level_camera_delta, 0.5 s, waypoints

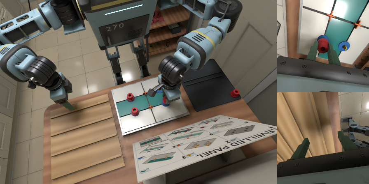R -350 595 321, 1 100 -1, -30 1 95, 81. L 82 628 325, 0 100 -1, -34 0 94, 28. Base. Camera 701, -6 86 50, 100 7 0

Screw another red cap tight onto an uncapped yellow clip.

R500500500 L500509500500500500473 B500500500
